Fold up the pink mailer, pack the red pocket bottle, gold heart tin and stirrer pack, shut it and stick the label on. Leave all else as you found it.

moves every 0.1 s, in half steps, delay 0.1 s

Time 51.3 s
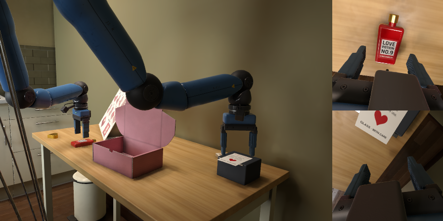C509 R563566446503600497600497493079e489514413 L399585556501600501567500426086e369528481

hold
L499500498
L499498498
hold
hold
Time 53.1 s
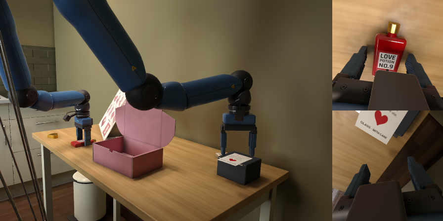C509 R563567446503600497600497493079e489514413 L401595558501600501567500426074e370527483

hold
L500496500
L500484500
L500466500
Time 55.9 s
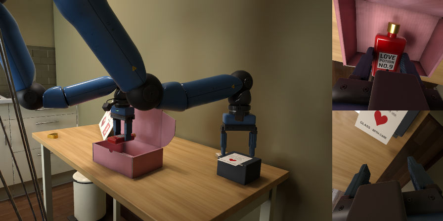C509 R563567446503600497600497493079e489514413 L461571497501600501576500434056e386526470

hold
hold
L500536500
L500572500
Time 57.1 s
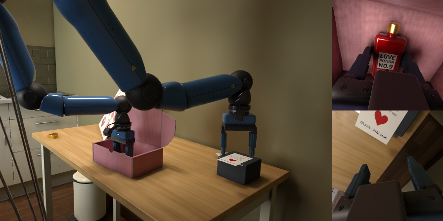C509 R563567446503600497600497493079e489514413 L461595498501600501576500434065e386526470

hold
L500500500
hold
L500492500
L500454500
L499416498
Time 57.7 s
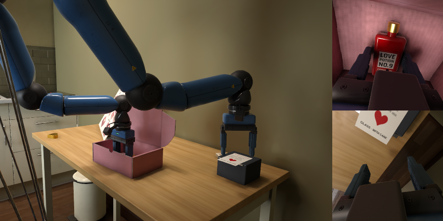C509 R563567446503600497600497493079e489514413 L461593498500600501576500434065e386527470

L499398498
L492402503500500500523
L460436530500504500500
L425474560500508500500
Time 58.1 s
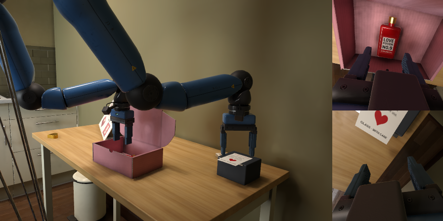C509 R563567446503600497600497493079e489514413 L459572499502600501575500434065e385527470

L408492574498510501500
L404496576499510503500
L403496575501508502500
L405496573501508502500
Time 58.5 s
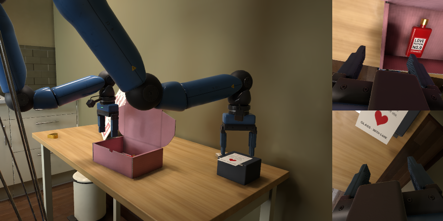C509 R562566446503600497600497493079e489514413 L440570514501600500570500429088e376529470

L408496574501510502500
L406498575501510502500
L406500575501510502500
L404500576501510502500
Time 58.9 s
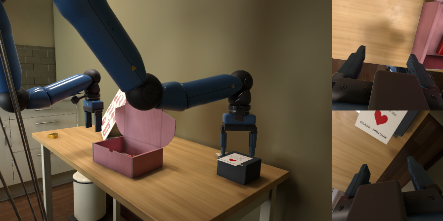C509 R563567446503600497600497493079e489514413 L419570530501600501565500424088e369530470

L404500576500510500500
L406500575500510500500
L406500575501508502500
L404502576504508502500
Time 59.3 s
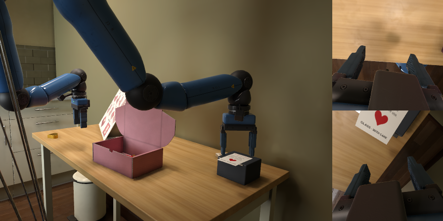C509 R563567446503600497600497493079e489514413 L399570547502600500559499420088e367529474

L406508575501510502500
L406514575501510502500
L409522576501510502500
L409530573501510502500
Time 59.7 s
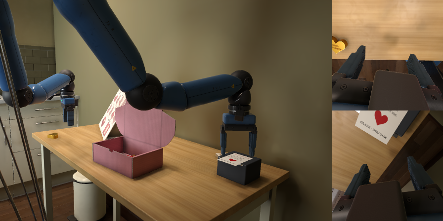C509 R563567446503600497600497493079e489514413 L379572563501600501554500416088e365528483

L409536573501510502500
L411538572501510502500
L418536567501508502500
L426532561503508501500
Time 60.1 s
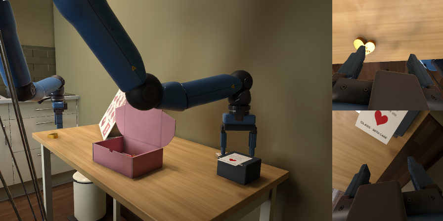C509 R563567446503600497600497493079e489514413 L360580578501600500547500412088e361523496

L443524547503506501500
L462514529501504502500
L481506515
hold
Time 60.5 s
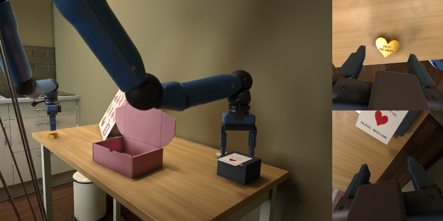C509 R562567446503600497600497493079e489514413 L349585587501600500544500410088e357518507

hold
hold
L506528501
L509552503
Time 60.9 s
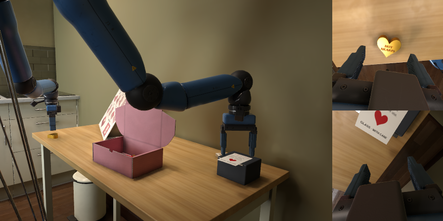C509 R563567446503600497600497493079e489514413 L349585587500600501544501410088e356518508

L511550502
L509534503
L504516502
L502504499
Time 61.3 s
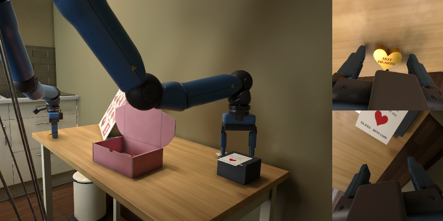C509 R563567446503600497600497493079e489514413 L351595588500600501544500410088e357516510

hold
L500500500500500500467
hold
hold
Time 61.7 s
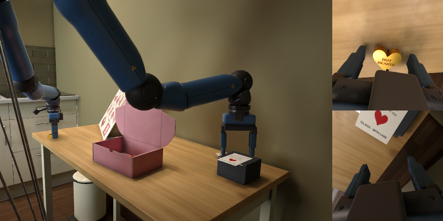C509 R563567446503600497600497493079e489514413 L351595588500600501544501410088e357516510

hold
hold
hold
L499496498
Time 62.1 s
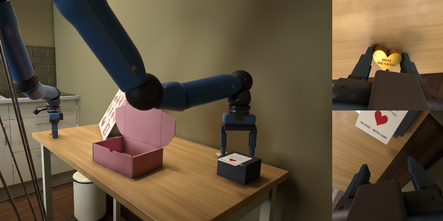C509 R563567446503600497600497493079e489514413 L351595588500600501544501410057e357516510

L499484498
L500468500502500499497
L500450500
L499440498
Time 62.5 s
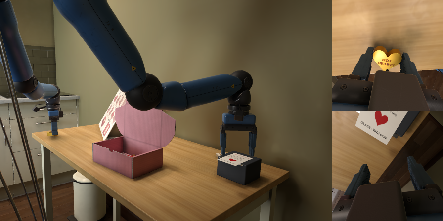C509 R563567446503600497600497493079e489514413 L351591588501600501544501410057e357517509

L499460498
hold
L500498500
hold
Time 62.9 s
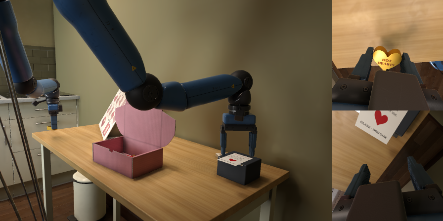C509 R563567446503600497600497493079e489514413 L351584587501600502544501410057e357518507

hold
hold
hold
L535482470500514500500
L573466440500526500500
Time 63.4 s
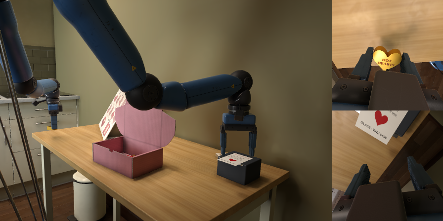C509 R563567446503600497600497493079e489514413 L351584588501600501544501410057e357518507

L587458425498530501500
L587458422498530501500
L586462423500532500500
L587468425500532500500
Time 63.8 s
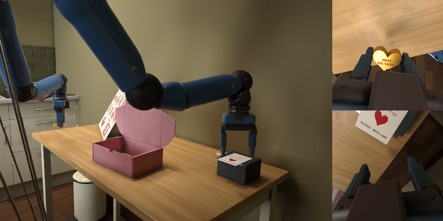C509 R563567446503600497600497493079e489514413 L368576573500600501524501403057e363525493

L588476424499530498500
L590484423499530498500
L592490422499532498500
L592496422500532500500
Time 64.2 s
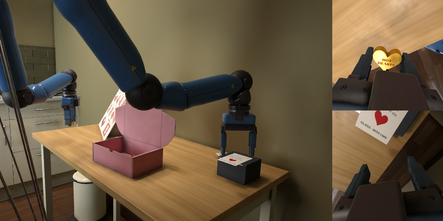C509 R562567446503600497600497493079e489514413 L387570557501600501501501400057e366528480

L592500422500530500500
L592500422499530498500
L592500422497530499500
L592500422498530501500
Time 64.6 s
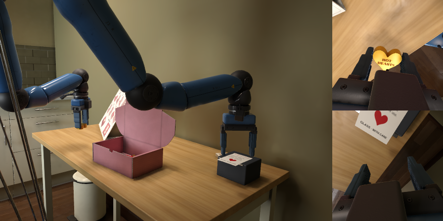C509 R563567446503600497600497493079e489514413 L407570540501600502478502402057e367530472

L592502422500532500500
L592502422499532498500
L592502422499530498500
L591502424499530498500
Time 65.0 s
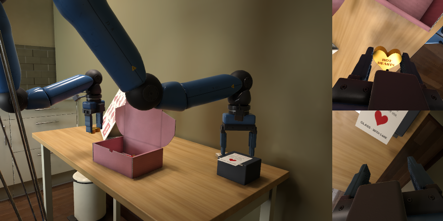C509 R563567446503600497600497493079e489514413 L427570523500600501456501410057e370530469

L581502431499528498500
L571502441499524498500
L552502456500518500500
L535500470500512500500
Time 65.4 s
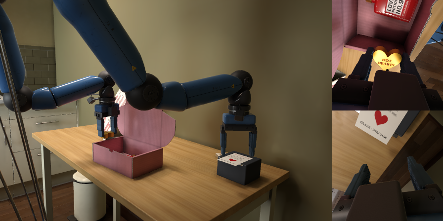C509 R563567446503600497600497493079e489514413 L444571508500600501439501421057e376529469

L517500486
hold
L500498500499500498500
hold
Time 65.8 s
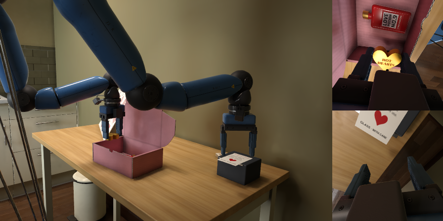C509 R563567446503600497600497493079e489514413 L449571504500600501435501424057e378528469

L500506500
L500536500
L500568500
L502584499
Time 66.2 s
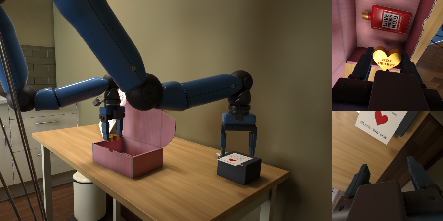C509 R563567446503600497600497493079e489514413 L449574505501600501435501424057e378528469

L502582499
L500566500
L500546500502500499510
L500522500
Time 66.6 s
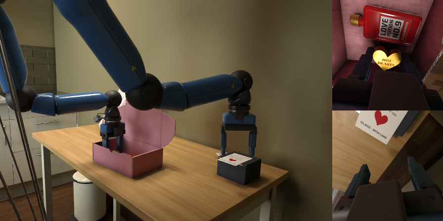C509 R563567446503600497600497493079e489514413 L449592504500600500435501424057e377529469

L499506498
hold
hold
hold
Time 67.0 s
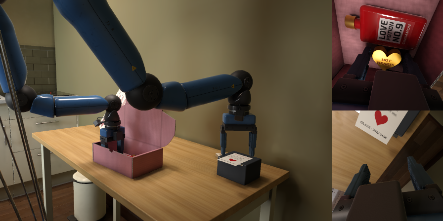C509 R563567446503600497600497493079e489514413 L449595504501600501435501424067e377529469

hold
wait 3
L500492500
L500456500
L500416500
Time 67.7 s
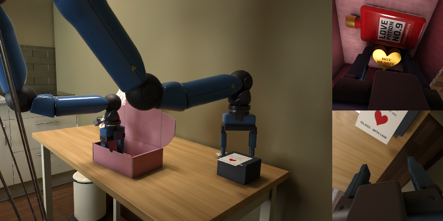C509 R563567446503600497600497493079e489514413 L449593504501600501435501424067e377529469

L499396498
L494402499500494500500
L483436504498466494500
L468474510499434488500
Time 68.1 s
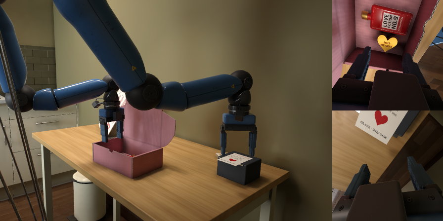C509 R563567446503600497600497493079e489514413 L449572504502600502438503421067e377529469

L459492511500418486500
L456494511500416483500
L458494510500416483500
L460494509501416484500
